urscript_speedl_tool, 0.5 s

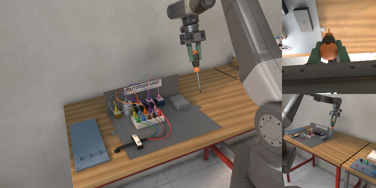R 226 339 978, 9 96 -25, 93 1 37, 31. Base. Camera 1333, -4 46 89, 100 10 0

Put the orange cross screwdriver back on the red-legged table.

speedl(in_tool([0.034, 0.040, 0.085, 0.03, -0.12, 0.12]), a=5)
rq_move(205)
set_base([0.000, 0.000, 0.000])
